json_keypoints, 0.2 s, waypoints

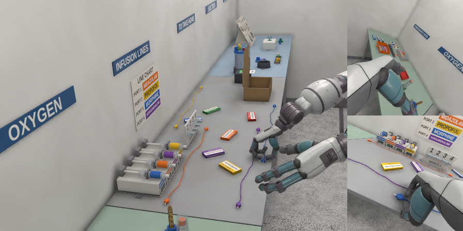R 612 -453 -1, 4 21 -98, 99 -16 0, 5, tips 24 40 133, 27 77 135, 9 54 93. L 638 268 380, 75 -49 -44, -46 -87 18, 119, tips 21 13 152, 30 -130 154, 6 -130 154. Base. Camera 734 1191 907, 16 -91 -38, -99 -14 -7
{"right": {"points": [608.0, -478.2, 115.9, 599.8, -450.8, -1.4, 624.8, -454.8, -1.3], "thumb": [24.0, 39.7, 132.9], "index": [26.5, 76.8, 135.1], "middle": [8.5, 54.1, 93.3]}, "left": {"points": [547.9, 326.9, 433.3, 605.7, 207.3, 393.2, 670.1, 327.9, 367.7], "thumb": [21.4, 13.5, 151.9], "index": [29.9, -129.6, 153.6], "middle": [5.8, -130.1, 154.5]}, "base": [0.0, 0.0, 0.000]}

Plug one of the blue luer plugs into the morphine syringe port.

{"right": {"points": [607.7, -477.7, 113.9, 600.0, -450.7, -3.4, 624.6, -454.9, -3.3], "thumb": [24.1, 41.0, 133.6], "index": [26.5, 75.8, 135.1], "middle": [8.3, 54.8, 92.9]}, "left": {"points": [548.1, 326.8, 433.1, 605.9, 207.3, 392.9, 670.2, 327.9, 367.4]}, "base": [-0.2, 0.2, 0.000]}
